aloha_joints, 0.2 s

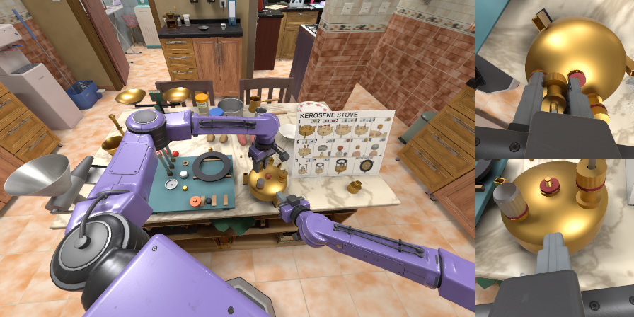R joints 84 28 61 110 -12 38 -97, 489 70 94, 55 65 -51, 77 -64 1, 0. L joints 92 43 81 94 -59 -99 147, 531 185 157, -1 0 -100, 91 -42 0, 28. Torso joints 770. Base. Head 31 49. Camera 114 39 704, 56 34 -75, 51 -86 0
[1.598, 0.755, 1.420, 1.643, -1.022, -1.734, 2.559, 0.29, 1.459, 0.483, 1.072, 1.913, -0.201, 0.672, -1.698, 0.00, 0.770, 0.000, 0.000, 0.000, 0.541, 0.855]

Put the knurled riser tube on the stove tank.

[1.569, 0.607, 1.395, 1.486, -1.058, -1.662, 2.686, 0.20, 1.456, 0.466, 1.060, 1.890, -0.179, 0.661, -1.700, 0.00, 0.770, 0.000, 0.000, 0.000, 0.539, 0.855]
